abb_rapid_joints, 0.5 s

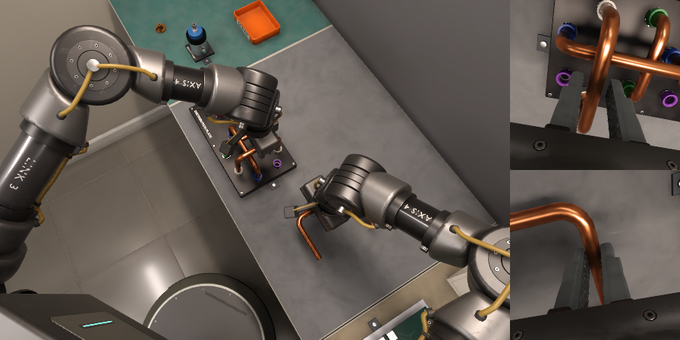R joints 102 22 -120 107 -54 3 26, 502 -141 916, 3 13 -99, 55 83 13, 13. L joints 108 -2 -125 79 -57 24 -41, 572 42 965, 1 0 -100, 55 83 0, 24. Torso joints 760. Base. Camera 271 -112 1745, 30 16 -94, 44 -90 -2
T_ROB_R: MoveAbsJ [102.1,21.9,-120.5,106.9,-54.4,2.7,26.4], vmax, fine, tool0;
T_ROB_R: g_MoveTo 12.9;
T_ROB_L: MoveAbsJ [108.0,-2.1,-125.4,78.9,-57.5,23.9,-41.1], vmax, fine, tool0;
T_ROB_L: g_MoveTo 23.8;
Set_torso [760.3];
Set_base [0.0,0.0,0.0];

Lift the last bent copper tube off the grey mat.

T_ROB_R: MoveAbsJ [103.0,33.3,-112.7,115.6,-40.0,2.4,15.6], vmax, fine, tool0;
T_ROB_R: g_MoveTo 0.0;
T_ROB_L: MoveAbsJ [108.6,-2.0,-125.1,79.1,-57.8,24.3,-41.1], vmax, fine, tool0;
